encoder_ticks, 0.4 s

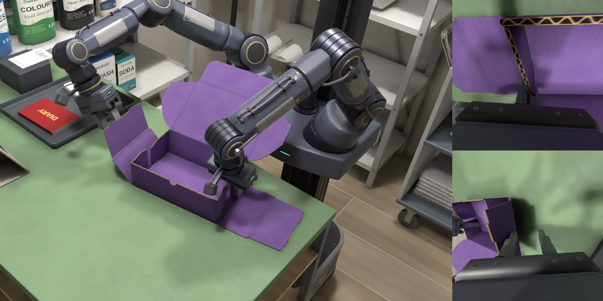R joints 22 52 36 50 -17 91 -4, 591 -225 78, -13 50 -86, 13 -85 -51, 44. L joints -19 50 -11 71 -6 83 19, 496 106 19, -35 -2 -94, 6 -100 0, 3. Torso joints 461. Base. Camera 1268 599 881, -64 -44 -63, -62 78 8
2303,2642,2455,2617,1854,3081,2001,44,1834,2616,1928,2857,1985,2996,2268,3,461,0,0,2048

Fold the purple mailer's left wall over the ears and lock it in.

2241,2647,2454,2598,1899,3150,2104,44,1842,2628,1929,2854,1989,3006,2265,1,460,0,0,2048
